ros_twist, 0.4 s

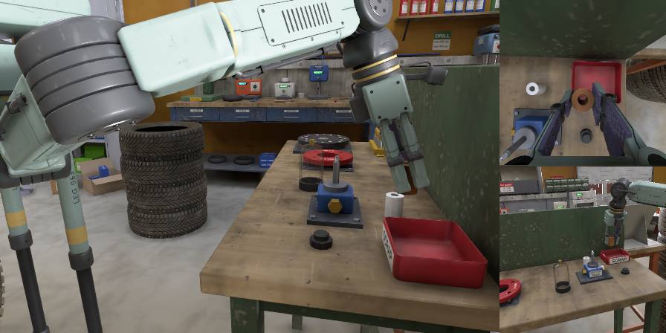R 809 208 1004, 33 9 -94, 26 -97 0, 31. Camera 826 -339 1157, -44 86 -27, 89 45 -2

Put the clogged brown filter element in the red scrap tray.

twist: {linear: {x: 0.076, y: -0.060, z: -0.073}, angular: {x: -0.02, y: 0.00, z: -0.05}}
gripper: {position: 0.027}
